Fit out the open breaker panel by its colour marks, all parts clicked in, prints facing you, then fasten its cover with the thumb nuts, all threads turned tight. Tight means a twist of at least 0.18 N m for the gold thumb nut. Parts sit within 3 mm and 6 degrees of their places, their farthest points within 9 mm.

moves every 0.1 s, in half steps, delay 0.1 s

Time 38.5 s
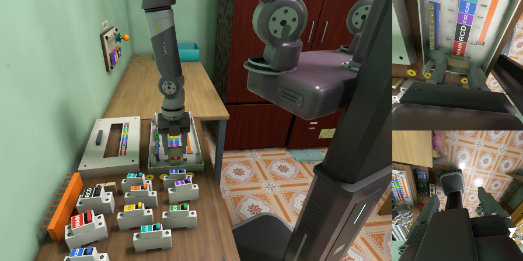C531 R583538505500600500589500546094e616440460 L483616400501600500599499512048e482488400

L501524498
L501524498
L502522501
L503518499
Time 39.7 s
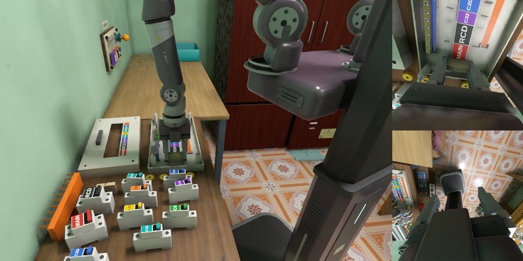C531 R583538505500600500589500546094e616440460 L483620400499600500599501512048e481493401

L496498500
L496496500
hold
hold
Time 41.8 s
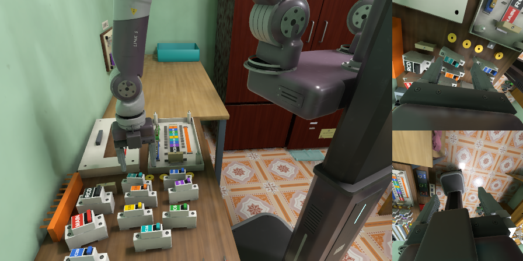C531 R583538505500600500589500546094e616440460 L458603363500600501596500528068e483482370

L440500403497488501500
L439500405497486501500
L440498408499488502500
L443498414499490502500
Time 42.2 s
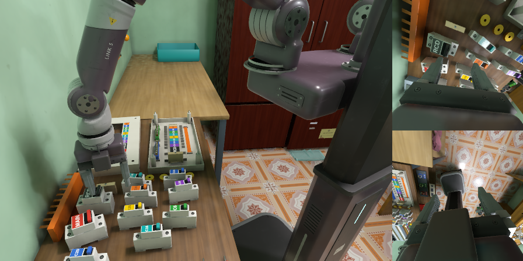C531 R583538505500600500589500546094e616440460 L445603343501600501593499537068e482491360

L457500431499490502500
L471500453
L486498476
L496498491497498501500
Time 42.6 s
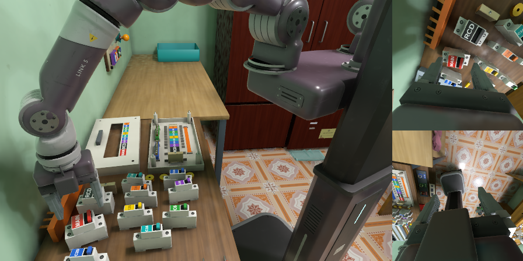C531 R583538504500600500589500546094e616440460 L437602330500600501591499542068e481498356

hold
L502500501500500500500
hold
L502498501
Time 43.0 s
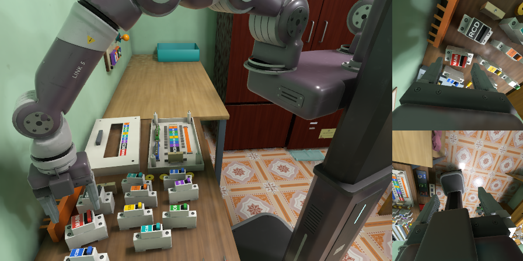C531 R583538505500600500589500546094e616440460 L436603330500600500590500543068e481499356

hold
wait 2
L501498503
hold
hold
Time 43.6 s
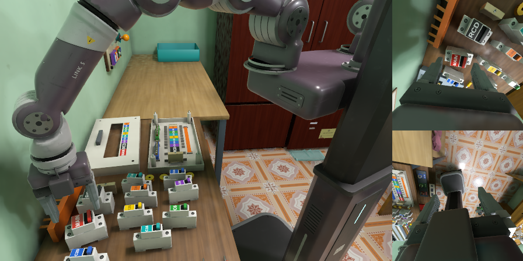C531 R583538505500600500589500546094e616440460 L436603330500600500590500543068e481499356

hold
L507506500
L512518500
L512530500
L504538500
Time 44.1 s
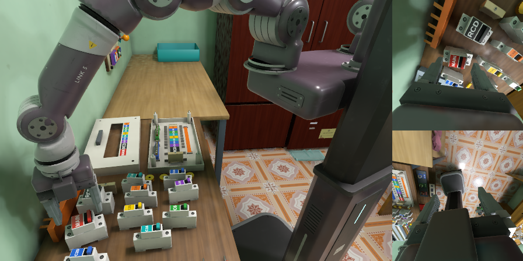C531 R583538505500600500589500546094e616440460 L438606330500600500591500543068e481501355

L502534501
L502526501
L502512501
hold
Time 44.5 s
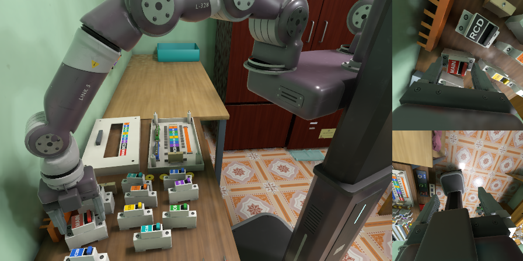C531 R583538505500600500589500546094e616440460 L438612330501600500590499543068e480506355

hold
L503498499500500500460
L503498499500500500460
L502498501500500500460
L502498501500500500490
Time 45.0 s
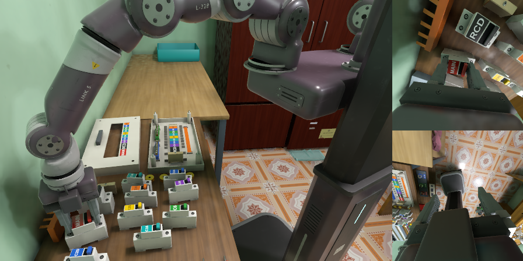C531 R583538505500600500589500546094e616440460 L438612330501600500590499543044e480506355

L502498501500500500490
L502498501500500500490
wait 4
L502476501
L502450504
